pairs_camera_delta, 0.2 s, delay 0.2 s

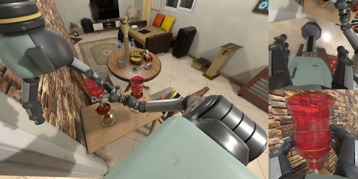R -233 6 613, -93 -33 -15, 15 -72 67, 92, tips 0 -56 145, 23 49 147, 0 53 147, -23 48 147. L -157 13 247, 0 67 74, 78 -46 42, 126, tips 0 76 145, 23 -74 147, 0 -74 147, -23 -74 147. Base. Camera 862, 0 -67 -74

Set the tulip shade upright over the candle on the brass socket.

R: position x=-1 y=+28 z=+28 rotation rx=+0.3 ry=-1.2 rz=+1.0 grip=-15 thumb thumb_x=+0 thumb_y=+19 thumb_z=+0 index index_x=+0 index_y=-7 index_z=+0 middle middle_x=+0 middle_y=-12 middle_z=+0 ring ring_x=+0 ring_y=-11 ring_z=+0 | L: position x=+0 y=+0 z=+0 | base forward=+0 left=+0 turn_left=+0.0
